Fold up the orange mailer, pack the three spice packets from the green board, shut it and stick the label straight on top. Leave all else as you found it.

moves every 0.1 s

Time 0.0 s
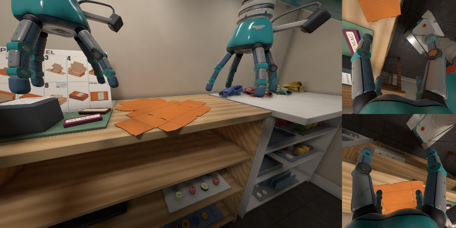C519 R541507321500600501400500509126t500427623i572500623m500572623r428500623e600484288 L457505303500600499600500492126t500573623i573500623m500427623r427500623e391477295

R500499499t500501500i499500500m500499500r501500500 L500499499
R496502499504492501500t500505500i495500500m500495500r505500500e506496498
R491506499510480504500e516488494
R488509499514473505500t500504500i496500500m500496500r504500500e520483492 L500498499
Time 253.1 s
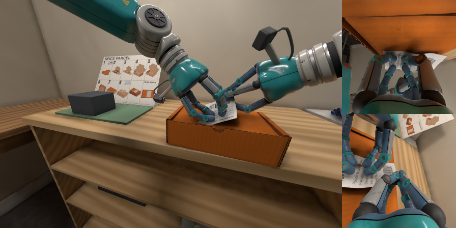C519 R537512324445543572579498562000t500495625i507500628m500503627r482500619e633471262 L524522310564574480476544586020t500515622i515500622m500482623r482500623e427452303

Rt500515491m500478487 Lt500506503i505500503
Rt500507494i483500491m500488493r498500501 Lt500507503i506500503
R500497499t500491498i504500496m500508498r494500503e501503499
Rt500481499i519500497m500523498r492500504 Lt500508504i507500503
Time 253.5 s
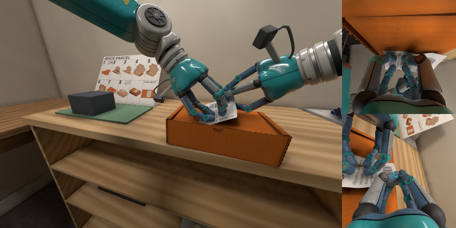C519 R537511324445543572579498562000t500491623i509500627m500505625r480500620e633471262 L524521310564574480476544586020t500515622i515500622m500482623r482500623e427451303

Rt500482499i518500495m500523497r492500504
R501499501t500486500m500518498r492500503 Lt500509504i508500503
R503498502r494500502e502505497 Lt500510503i508500503
R504498502e503506496 Li509500503
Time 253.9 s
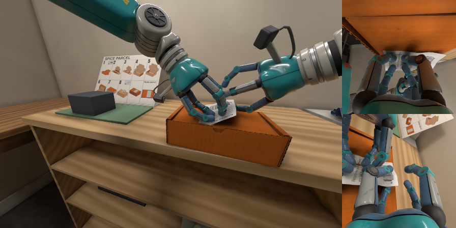C519 R537512324445543571579498562038t500474623i525500623m500525623r472500624e633473261 L524522310564574480476544586021t500516623i516500623m500482623r482500623e427452303

R505498503i502500500e503504496 Lt500511503
R506498504e502504496 Li509500503
R507497504r501500500 Li510500503
Rr503500499 Lt500510503
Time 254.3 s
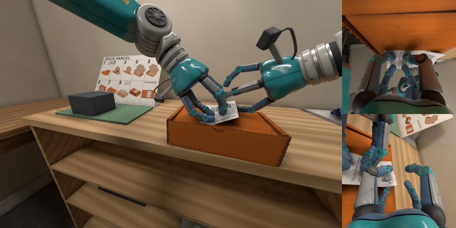C519 R539512325444543571578499562040t500473623i526500623m500526623r468500625e635474260 L525521310564574481476544587024t500519623i518500623m500482623r482500623e427452303

R503498502r505500499
Rr506500498 Lt500508503
Rr506500498
Rr506500498
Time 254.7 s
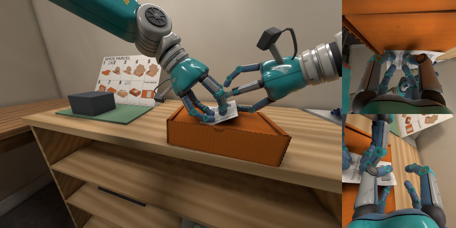C519 R539512325444543571579499562040t500473623i526500623m500526623r471500624e635474259 L525521310564574481476544587023t500519623i518500623m500482623r482500623e427452303

Rr506500498
hold
Rr505500499 Lt500507503
hold
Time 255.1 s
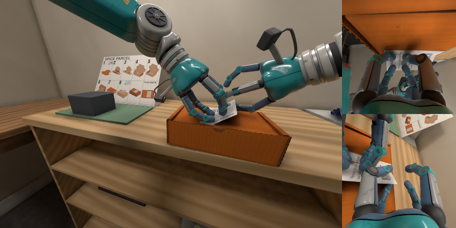C519 R539512325445543571579499562040t500473623i526500623m500526623r474500623e635474259 L525521310564574481476544587023t500519623i519500623m500482623r482500623e427452303

hold
R501498502497496501500e501496498 Li507500502
R501498502494491502500 Lt500507502
R501498502493489502500
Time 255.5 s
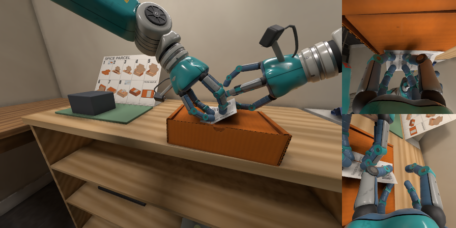C519 R539511325438546563573504568040t500473623i526500623m500526623r476500623e635471259 L525521310564574481476544587023t500519623i519500623m500482623r482500623e426451303

R501497503493488503500r501500500
R501497503494489503500r500500499
R500498502494491503500r499500500
R499498502494492503500 Lt500506502
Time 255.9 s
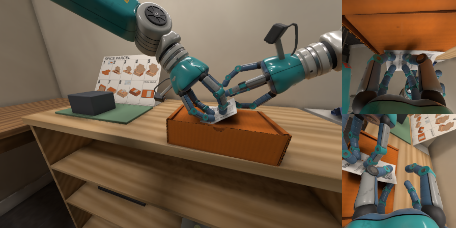C519 R539512326427548548561515578040t500473623i526500623m500526623r475500622e632457260 L525521310564574481476544587023t500519623i519500623m500482623r482500623e427451303

R500497502495492502500r499500500
R502497503496493501500 Li506500502
R502499503495492501500r499500500
R502499503493490502500
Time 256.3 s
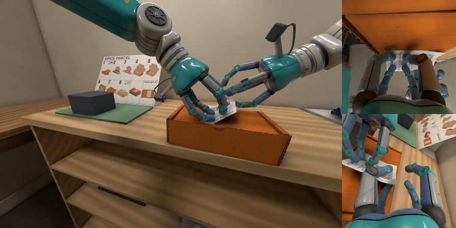C519 R539511327420549535550522584040t500473623i526500623m500526623r472500623e619439266 L525521310564574481476544587023t500519623i519500623m500482623r482500623e427451303

R502499502494492502500
hold
Rr503500499 Lt500505502
R500499499500500499500r504500499
